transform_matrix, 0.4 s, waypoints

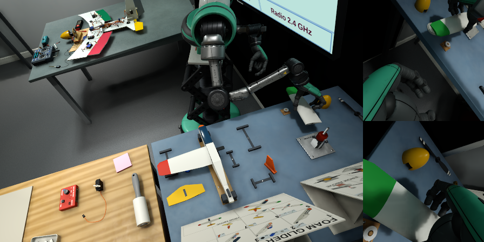R 446 -383 74, -7 -41 -91, 98 15 -14, 59, tips 11 9 125, 24 82 105, 5 84 111, -13 78 106, -32 69 91. L 236 -162 100, -42 -76 -50, -86 16 48, 28, tips 15 -25 124, 24 -68 125, 6 -68 125, -10 -40 66, -22 -39 60. Base. Camera 93 -1056 861, -21 57 -79, 98 16 -14
right matrix: -0.198 0.978 -0.067 0.446 0.899 0.154 -0.409 -0.383 -0.389 -0.141 -0.910 0.074; gripper: 0.059; thumb: 0.011 0.009 0.125; index: 0.024 0.082 0.105; middle: 0.005 0.084 0.111; ring: -0.013 0.078 0.106; little: -0.032 0.069 0.091
left matrix: 0.291 -0.861 -0.418 0.236 -0.630 0.156 -0.761 -0.162 0.720 0.485 -0.496 0.100; gripper: 0.028; thumb: 0.015 -0.025 0.124; index: 0.024 -0.068 0.125; middle: 0.006 -0.068 0.125; ring: -0.010 -0.040 0.066; little: -0.022 -0.039 0.060
base: 0.000 0.000 0.000

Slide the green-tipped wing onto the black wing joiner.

right matrix: 0.080 0.977 -0.199 0.321 0.917 -0.150 -0.370 -0.463 -0.391 -0.153 -0.908 0.046; gripper: 0.044; thumb: 0.012 0.016 0.125; index: 0.024 0.078 0.104
left matrix: 0.291 -0.861 -0.417 0.236 -0.630 0.156 -0.761 -0.162 0.720 0.484 -0.497 0.100; index: 0.024 -0.069 0.125; ring: -0.010 -0.041 0.066; little: -0.021 -0.039 0.060
